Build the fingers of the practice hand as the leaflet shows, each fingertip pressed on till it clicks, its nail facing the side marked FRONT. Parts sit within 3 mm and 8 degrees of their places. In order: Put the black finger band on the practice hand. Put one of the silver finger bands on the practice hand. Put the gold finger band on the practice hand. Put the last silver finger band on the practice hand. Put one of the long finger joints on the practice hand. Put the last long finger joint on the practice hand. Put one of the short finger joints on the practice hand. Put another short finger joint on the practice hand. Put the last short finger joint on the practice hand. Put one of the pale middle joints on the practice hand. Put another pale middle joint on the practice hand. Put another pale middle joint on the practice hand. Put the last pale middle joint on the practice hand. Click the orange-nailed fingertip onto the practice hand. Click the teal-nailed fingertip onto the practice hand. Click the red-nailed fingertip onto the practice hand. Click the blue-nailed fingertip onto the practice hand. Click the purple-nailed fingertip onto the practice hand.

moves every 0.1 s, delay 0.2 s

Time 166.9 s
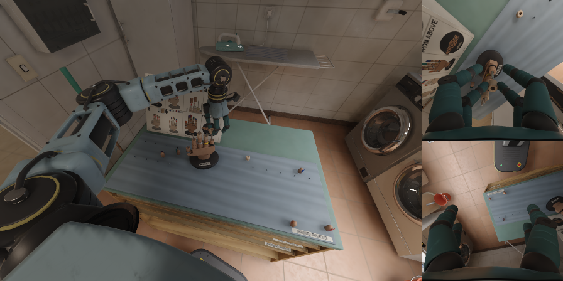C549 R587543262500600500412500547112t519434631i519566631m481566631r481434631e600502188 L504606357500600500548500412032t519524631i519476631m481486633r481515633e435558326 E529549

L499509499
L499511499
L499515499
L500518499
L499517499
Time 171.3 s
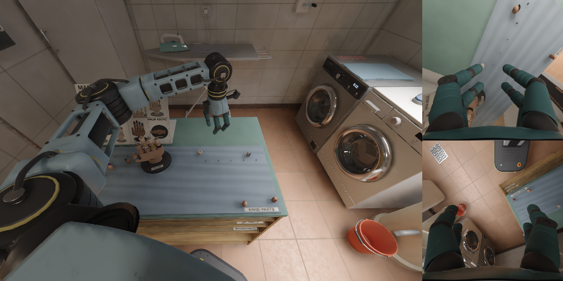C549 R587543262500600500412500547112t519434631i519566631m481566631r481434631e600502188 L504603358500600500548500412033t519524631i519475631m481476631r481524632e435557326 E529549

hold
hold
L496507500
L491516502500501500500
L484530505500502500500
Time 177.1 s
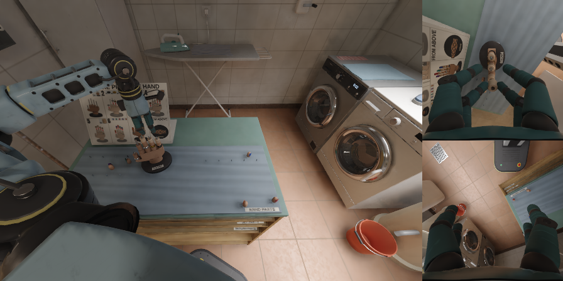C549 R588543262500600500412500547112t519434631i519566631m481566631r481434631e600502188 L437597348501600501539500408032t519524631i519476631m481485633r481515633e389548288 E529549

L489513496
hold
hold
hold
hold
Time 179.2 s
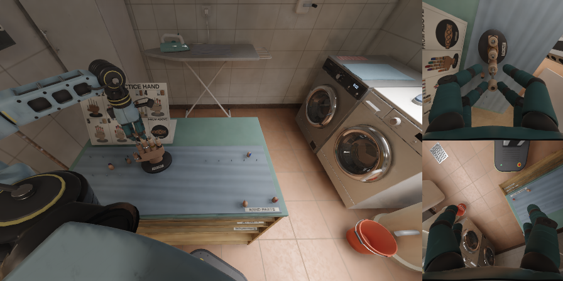C549 R588543262500600500412500547112t519434631i519566631m481566631r481434631e600502188 L432604346500600500538500408032t519524631i519476631m481485633r481515633e387547284 E529549

L500511499
L500514499
L500517499
L500517499
L500513499
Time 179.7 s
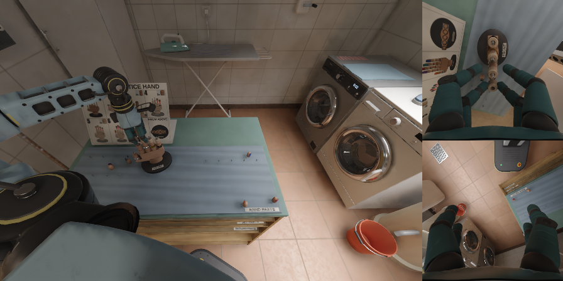C549 R588543262500600500412500547112t519434631i519566631m481566631r481434631e600502188 L432610346500600500539500408032t519524631i519476631m481485633r481515633e388547284 E529549

L500508499
hold
hold
hold
Lm500507498r500493498
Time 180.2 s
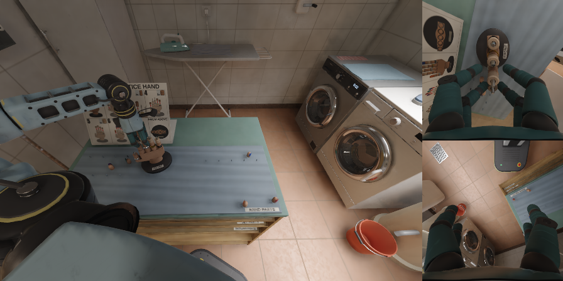C549 R588543262500600500412500547112t519434631i519566631m481566631r481434631e600502188 L432613347500600500538500408032t519524631i519476631m481485633r481515633e388548285 E529549

L501499498m500503499r500497499
L501494498t500501500i500499500m500499500r500501500
L500487498t500504500i500496500m500497500r500503500
L500475499m500496500r500504500
L501466498t500499500i500499500
L509463495500499500500i500503500m500490499r500510499
L518466491500498500500m500493498r500507498
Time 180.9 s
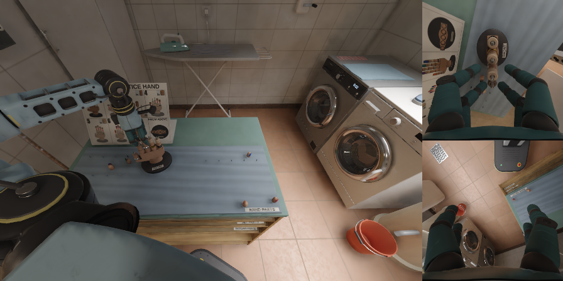C549 R588543262500600500412500547112t519434631i519566631m481566631r481434631e600502188 L432607346500600500538500408038t519527631i519473631m481481633r481519633e387547284 E529549

L534480485500497500500m500496498r500505498
L548494479500496500500r500501499
L560508474500494500500r500499499
L567516470499493500500
L570521468499492500500
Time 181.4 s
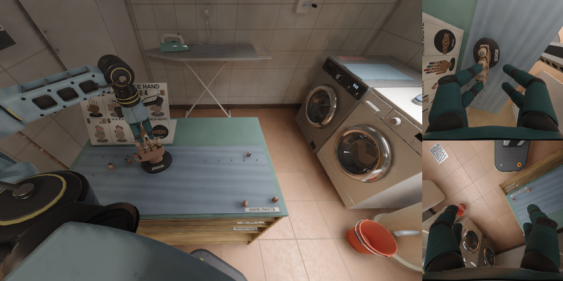C549 R588543262500600500412500547112t519434631i519566631m481566631r481434631e600501188 L446600341500600501543501410032t519524631i519476631m481475631r481525632e390548289 E529549

L570523468499492499500
L570525468500491499500
L571525468500490499500e544520547
L571526467500490499500
L571525468500490499500
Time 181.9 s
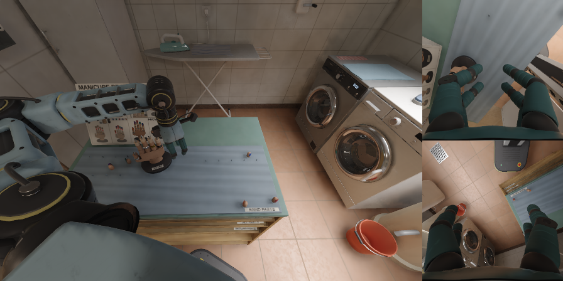C549 R588543262500600500412500547112t519434631i519566631m481566631r481434631e600501188 L475609329499600500553500415032t519524631i519476631m481476631r481524631e402556307 E529549

L571525468500490499500
L571525468500490499500
L571526467500491499500
L570526467500491499500
L570526468500492498500
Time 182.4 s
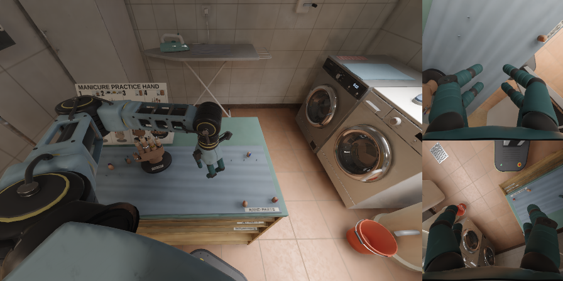C549 R587543262500600500412500547112t519434631i519566631m481566631r481434631e600501188 L504620317499600500565501424032t519524631i519476631m481476631r481524631e428565323 E529549

L569528469500493498500
L563531471501494498500
L553533475501495499500
L536532482
L520528490
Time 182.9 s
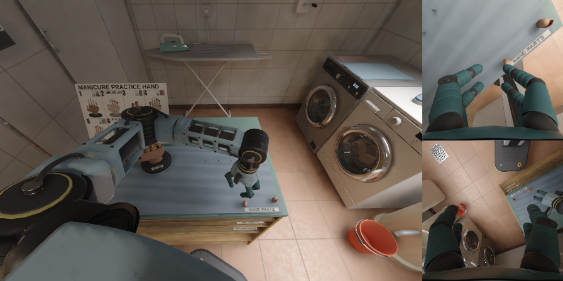C549 R587543262500600500412500547112t519434631i519566631m481566631r481434631e599501188 L530632306499600500572501431032t519524631i519476631m481476631r481524631e457575324 E529549

L508519495500499498500
L502510499
hold
hold
hold
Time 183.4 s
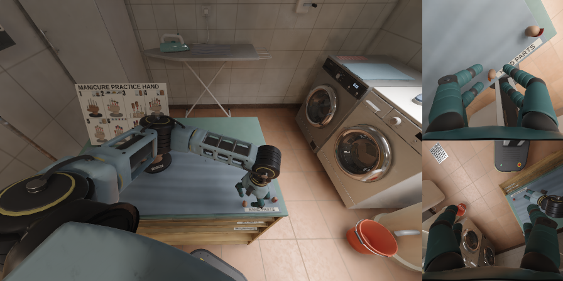C549 R587543262500600500412500547112t519434631i519566631m481566631r481434631e600502188 L536639303500600500573500432032t519524631i519476631m481476631r481524631e462578322 E529549

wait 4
L498500500
hold
L498500500
hold
hold
L498507500
L498515500500499500500
L498522500
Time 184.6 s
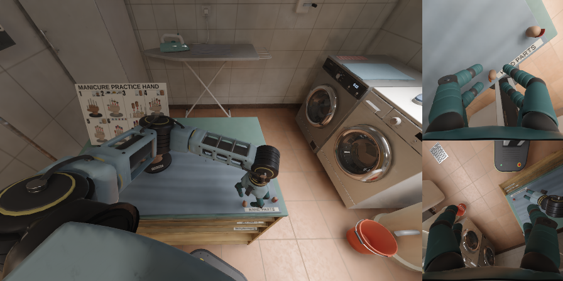C549 R587543262500600500412500547112t519434631i519566631m481566631r481434631e600502188 L536639303500600500573500432032t519524631i519476631m481476631r481524631e461579322 E529549

L499523500500498500500
L499520500
L499516500
L499511499
L499508499
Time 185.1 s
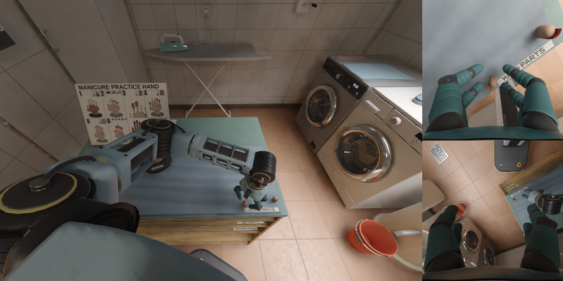C549 R587543262500600500412500547112t519434631i519566631m481566631r481434631e600502188 L535648304500600500574500433032t519524631i519476631m481476631r481524631e462582320 E529549

hold
hold
hold
hold
Lm500505501r500494501
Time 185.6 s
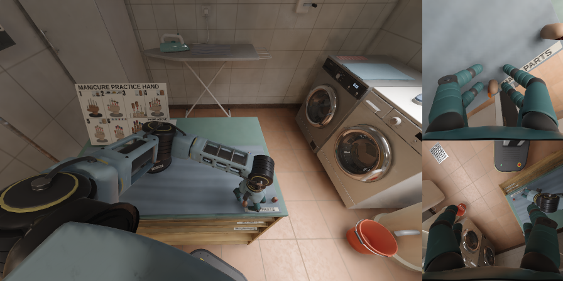C549 R587543262500600500412500547112t519434631i519566631m481566631r481434631e600502188 L535650304500600500575500433032t519524631i519476631m481476631r481524631e462583320 E529549

Lm500513497r500488497
Lr500487497
Lm500513496r500487496
Lm500512495r500488496
Lm500512495r500488495
Lm500512495
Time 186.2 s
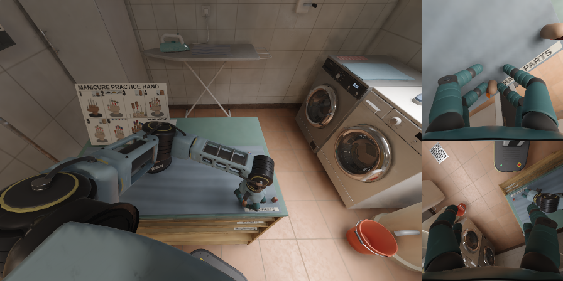C549 R587543262500600500412500547112t519434631i519566631m481566631r481434631e600502188 L535650304500600500575500433032t519524631i519476631m481485630r481514630e462583320 E529549

hold
hold
L499492500
L497484500
L490472503500496500500
L479464508500490500500
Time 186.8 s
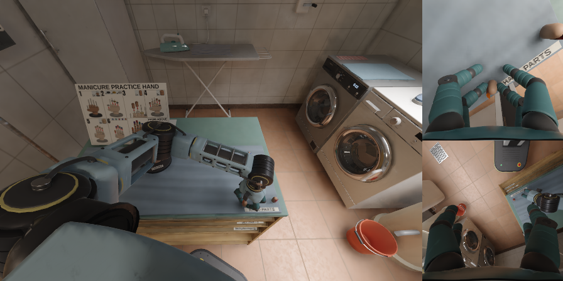C549 R587543262500600500412500547112t519434631i519566631m481566631r481434631e600502188 L535648304500600500575500433032t519524631i519476631m481485630r481514629e461582320 E529549

L462461515500481500500
L446462522500473500500
L434465526500465501500
L428469527500460501500
L427472526500457501500
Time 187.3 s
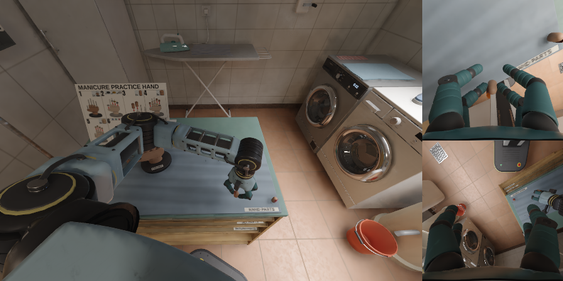C549 R587543262500600500412500547112t519434631i519566631m481566631r481434631e600502188 L520634310501600500590499456032t519524631i519476631m481485630r481514629e444576324 E529549

L429474524499456501500
L431475522499455501500
L433476521499455502500
L435477519499455502500
L436477518499455501500
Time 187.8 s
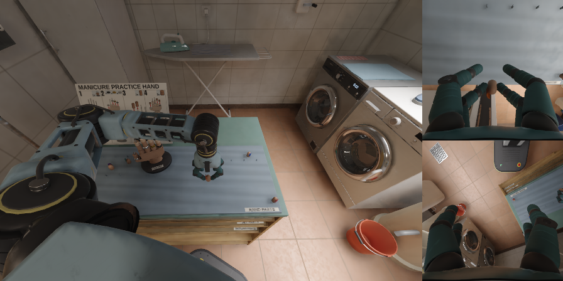C549 R588543262500600500412500547112t519434631i519566631m481566631r481434631e600502188 L492623320501600500599499516032t519524631i519476631m481485630r481514629e415566316 E529549

L437477517500454501500
L437476516500454501500
L437476516500454501500
L436475516500455501500
L433474517499455501500e471474449
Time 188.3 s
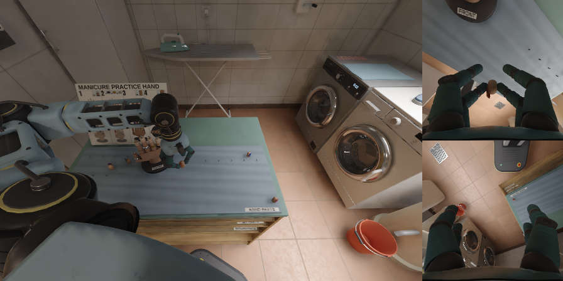C549 R588543262500600500412500547112t519434631i519566631m481566631r481434631e600502188 L467613327501600500570499572032t519524631i519476631m481485630r481514629e395553299 E529549

L431472518500455501500
L428472520500457500500
L426473520500461500500
L427477521500469500500
L431483521500478501500e495494476
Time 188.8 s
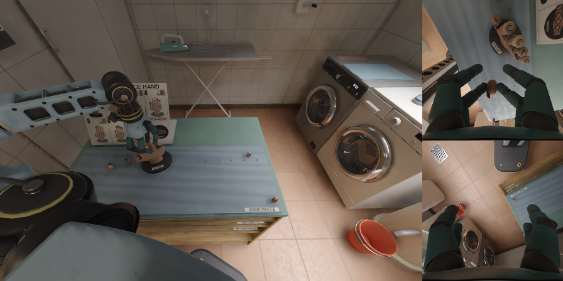C549 R588543262500600500412500547112t519434631i519566631m481566631r481434631e600502188 L438603335501600500516500599032t519524631i519476631m481485630r481514629e386543279 E529549

L444499518500487501500
L458516514
L475535508
L487547504
L496547500
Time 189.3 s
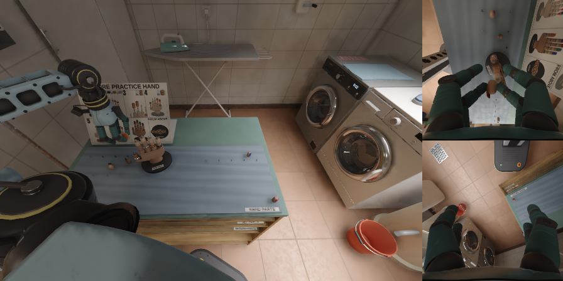C549 R588543262500600500412500547112t519434631i519566631m481566631r481434631e600501188 L417604342501600500495500600032t519524631i519476631m481485630r481514629e385541272 E529549

L499538499
L501523498
L500511498
hold
hold
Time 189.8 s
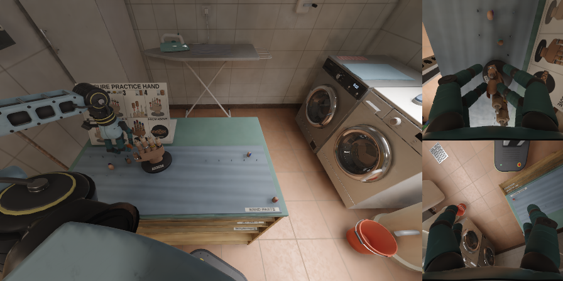C549 R588543262500600500412500547112t519434631i519566631m481566631r481434631e600501188 L416618342500600500495500600032t519524631i519476631m481485630r481514629e385541275 E529549

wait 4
L501499499
L502499498
hold
hold
hold
L501502499499499500500
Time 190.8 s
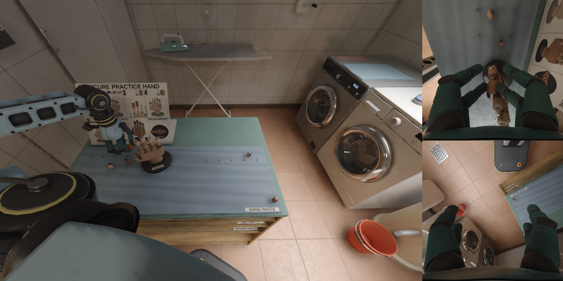C549 R588543262500600500412500547112t519434631i519566631m481566631r481434631e600501188 L416618342500600500495500600032t519524631i519476631m481485630r481514629e385541275 E529549

L501504499499498501500
L501507498499496501500
L501507498499496502500
L501508498499497501500
L501508499499498501500
L501508499
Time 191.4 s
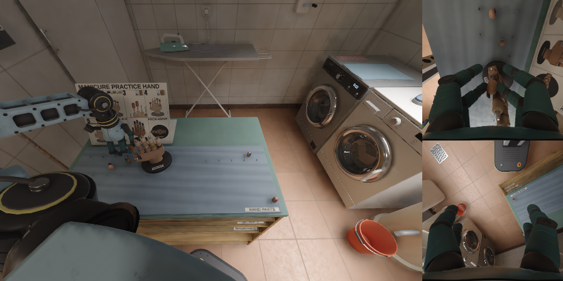C549 R588543262500600500412500547112t519434631i519566631m481566631r481434631e600501188 L416620341499600499492501600032t519524631i519476631m481485630r481514629e386542277 E529549

L500507499
hold
L500502498
hold
hold
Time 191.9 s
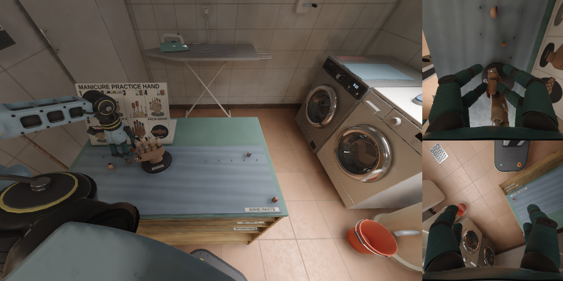C549 R588543262500600500412500547112t519434631i519566631m481566631r481434631e600501188 L416623342498600498490502600032t519524631i519476631m481485630r481514629e386542278 E529549

hold
L500502498
L500504498
L500506498
L500507499
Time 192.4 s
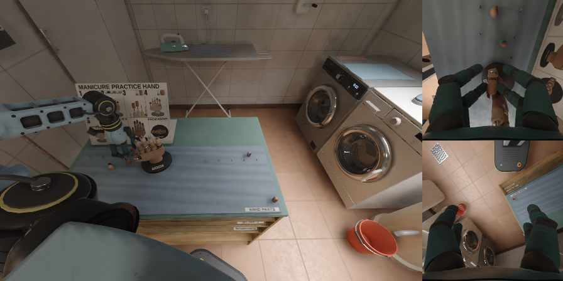C549 R588543262500600500412500547112t519434631i519566631m481566631r481434631e600501188 L416624341498600498490502600032t519524631i519476631m481485630r481514629e386542278 E529549

L500508499
L500508499
L500507499
hold
hold
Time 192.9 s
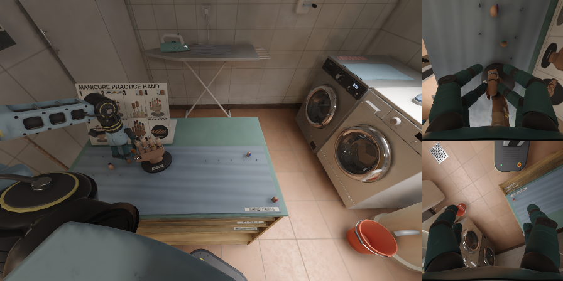C549 R588543262500600500412500547112t519434631i519566631m481566631r481434631e600502188 L416626342499600498490502600032t519524631i519476631m481486629r481514629e386543279 E529549

hold
hold
L500500499m500505498r500494498
L500497499m500499500r500499500
L501492499t500501500i500499500m500498500r500502500
L500487498t500501500m500499500r500501500e498501494
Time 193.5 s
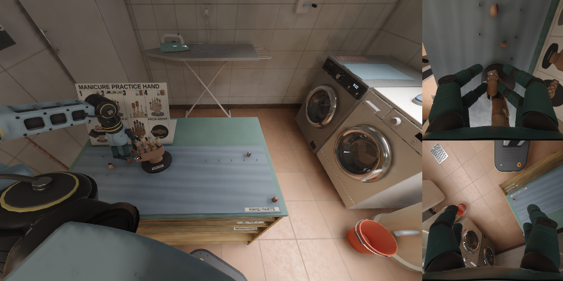C549 R588543262500600500412500547112t519434631i519566631m481566631r481434631e600501188 L416626342498600498490502600032t519524631i519476631m481485629r481515629e386543279 E529549

L500477499500502500500t500501500
L498470500500505500500t500499500
L493475503500510500500t500499500
L487487506500516500500
L482501509500523500500i500501500m500495501r500505501
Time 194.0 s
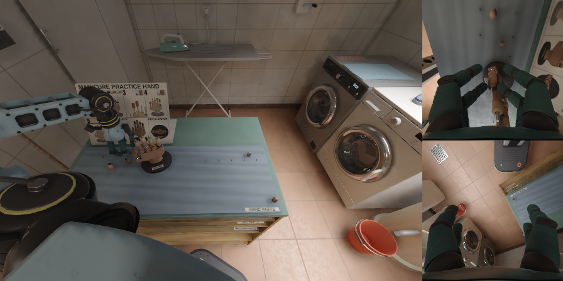C549 R588543262500600500412500547112t519434631i519566631m481566631r481434631e600501188 L416618342498600498495502600033t519525631i519475631m481483629r481516629e385542276 E529549

L480511510500529500500m500494501r500506501
L482515509501529500500r500507502
L485514508501528499500m500496501
L487514507501528499500
L487516507501530500500
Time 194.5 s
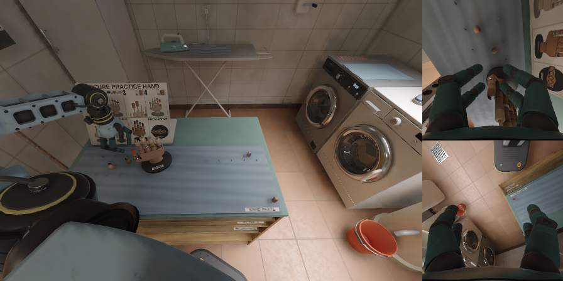C549 R588543262500600500412500547112t519434631i519566631m481566631r481434631e600501188 L409621346499600499531502595032t519524631i519476631m481478630r481522631e386543277 E529549

L487520509501535500500
L487524510501539499500
L487527509501539499500
L489529507501536499500
L492528505501528500500
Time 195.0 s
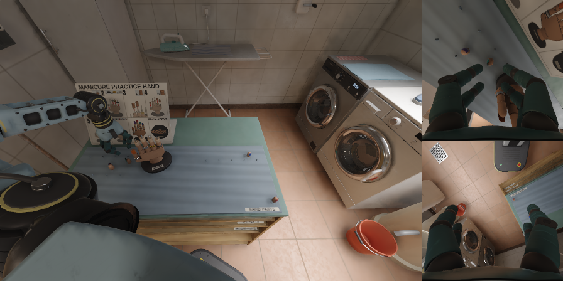C549 R588543262500600500412500547112t519434631i519566631m481566631r481434631e600501188 L403630350500600499572501569032t519524631i519476631m481477631r481523631e387545282 E529549

L496525503501519500500
L499517500501511500500
hold
hold
hold
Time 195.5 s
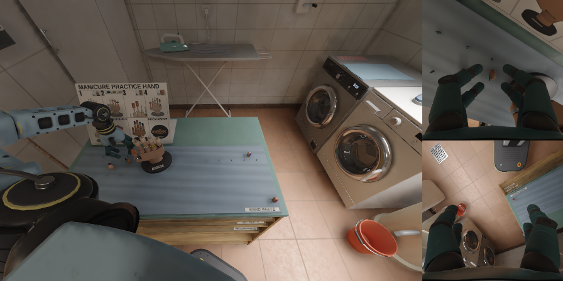C549 R588543262500600500412500547112t519434631i519566631m481566631r481434631e600501188 L401639351500600500588500547032t519524631i519476631m481477631r481523631e388547285 E529549

hold
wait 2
L500506499
L500514499500499501500
L501520499
L501522499
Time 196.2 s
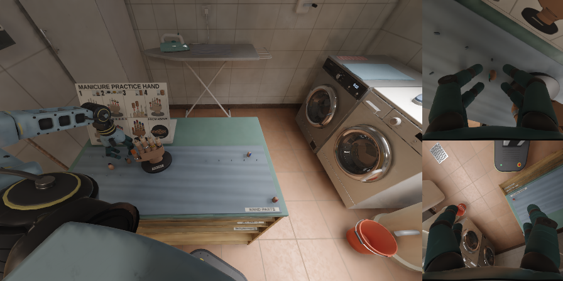C549 R588543262500600500412500547112t519434631i519566631m481566631r481434631e600501188 L401640351500600500588500547032t519524631i519476631m481477631r481523631e388548286 E529549

L501520499
L500515499
L500511499
L500508498
hold
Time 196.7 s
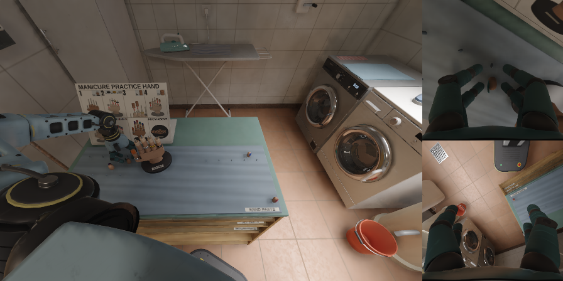C549 R588543262500600500412500547112t519434631i519566631m481566631r481434631e600501188 L401648352500600500588501547032t519524631i519476631m481477631r481523631e390550290 E529549

hold
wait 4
L501499498
hold
hold
L500499499
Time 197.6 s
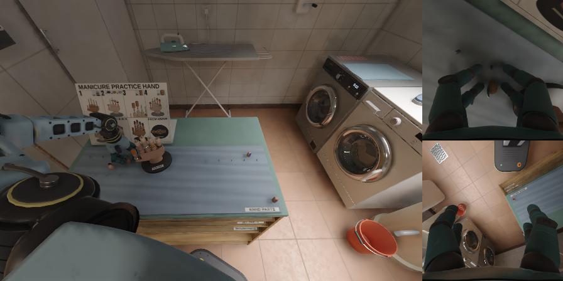C549 R588543262500600500412500547112t519434631i519566631m481566631r481434631e600501188 L401650351499600500588501547032t519524631i519476631m481477631r481523631e390550290 E529549

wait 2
Lm500506501r500493501
Lm500512497r500487497
Lm500512497r500487496
Lm500513496r500487496
Lm500512495r500488495
Lm500512495r500488495
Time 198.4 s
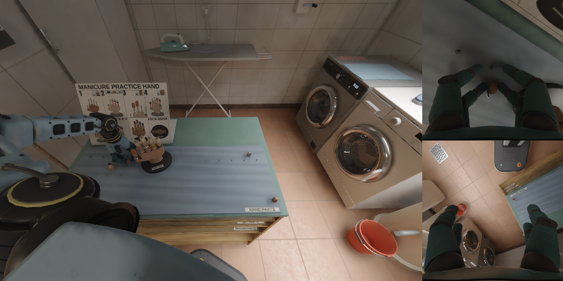C549 R588543262500600500412500547112t519434631i519566631m481566631r481434631e600501188 L401650351499600500588501547032t519524631i519476631m481484630r481515630e390550290 E529549

hold
Lr500488495
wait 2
L500492499
L501484499500499500500
L502470501500494500500
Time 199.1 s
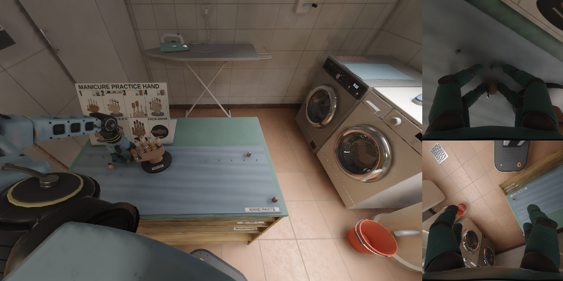C549 R588543262500600500412500547112t519434631i519566631m481566631r481434631e600501188 L401650351499600500588501547032t519524631i519476631m481485630r481515630e390550290 E529549

L505459505500488500500e494494488
L511449513500477500500e497497493
L517444519500468499500e499500498
L521443520500461499500
L523445518500458500500
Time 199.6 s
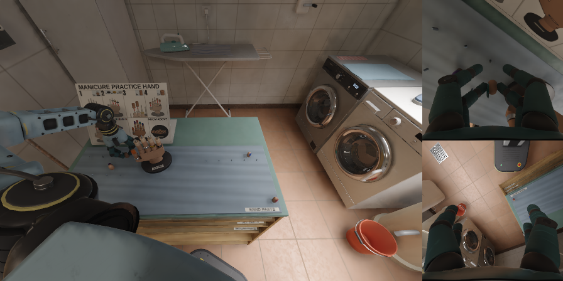C549 R588543262500600500412500547112t519434631i519566631m481566631r481434631e600501188 L403636354499600500579500561032t519524631i519476631m481485630r481515630e388548287 E529549

L524447511500457500500
L526449503500456500500
L527449494500456500500
L530450486500456500500
L535452479499457499500
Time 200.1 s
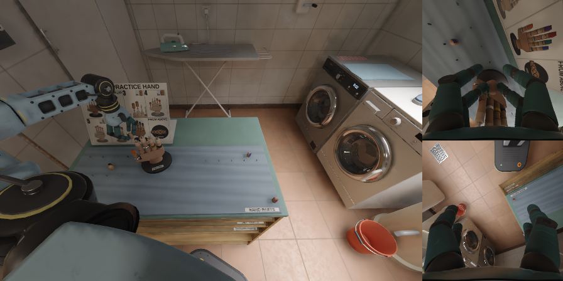C549 R588543262500600499412500547112t519434631i519566631m481566631r481434631e600502188 L413615360500600500532500595032t519524631i519476631m481485630r481514630e389548287 E529549

L540457474499459499500
L542472473499465499500
L541489474499472500500
L532505480499480500500
L521514486499487499500
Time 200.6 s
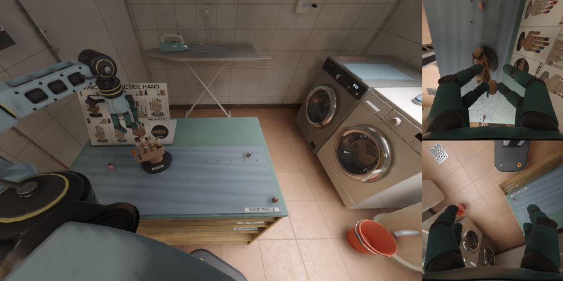C549 R588543262500600499412500547112t519434631i519566631m481566631r481434631e600502188 L427598352500600501476499597032t519524631i519476631m481485630r481514630e388547286 E529549

L511513492499492499500
hold
hold
hold
hold
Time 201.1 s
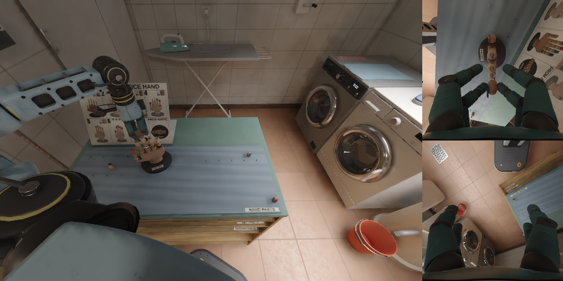C549 R588543262500600500412500547112t519434631i519566631m481566631r481434631e600502188 L434602348500600500461500592032t519524631i519476631m481485630r481514630e388547286 E529549

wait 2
L500502499500499500500
L500505498500497500500
L501507498500495500500
L501508497500494500500
L501508497500494500500
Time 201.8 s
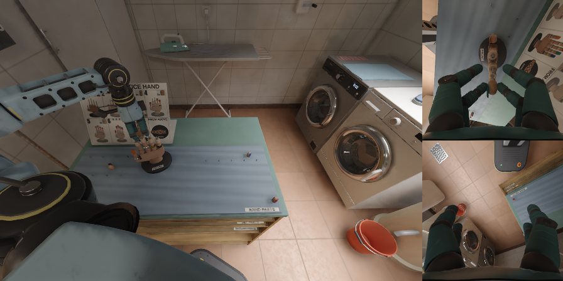C549 R588543262500600500412500547112t519434631i519566631m481566631r481434631e600502188 L435603347500600500458500591032t519524631i519476631m481485630r481514630e388547287 E529549

L500508498
L500508498
L500508499500499500500
hold
hold
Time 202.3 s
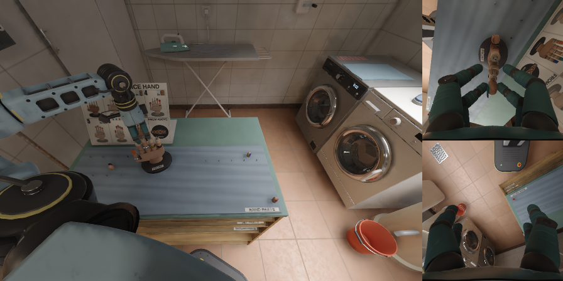C549 R588543262500600500412500547112t519434631i519566631m481566631r481434631e600502188 L435607347500600499454501589032t519524631i519476631m481485630r481514630e388547287 E529549

hold
hold
L500503498
L500507498
L500510498
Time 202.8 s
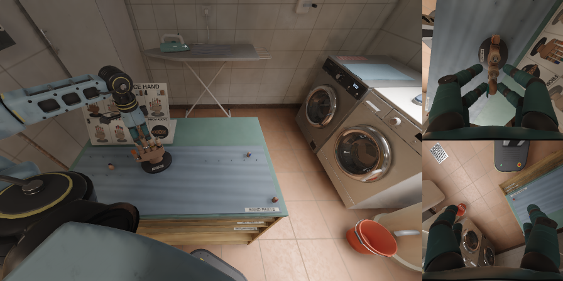C549 R588543262500600500412500547112t519434631i519566631m481566631r481434631e600502188 L435608347500600499453501588032t519524631i519476631m481485629r481514630e388547287 E529549

L500510498
L500508499
hold
L500504499
hold
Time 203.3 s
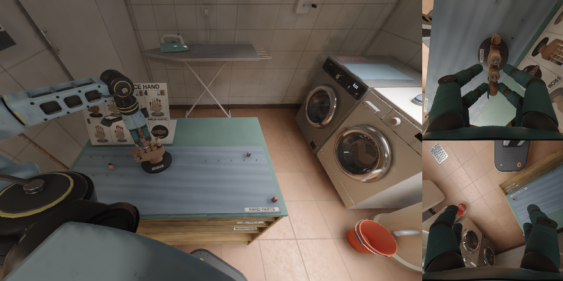C549 R588544262500600500412500547112t519434631i519566631m481566631r481434631e600502188 L435611347500600500453500588032t519524631i519476631m481486629r481515630e388547287 E529549

hold
L500500499m500505498r500494498
L500497499m500499500r500499500e500504501
L500492499t500501500i500499500m500498500r500502500
L500486499
L500474498
L503465497
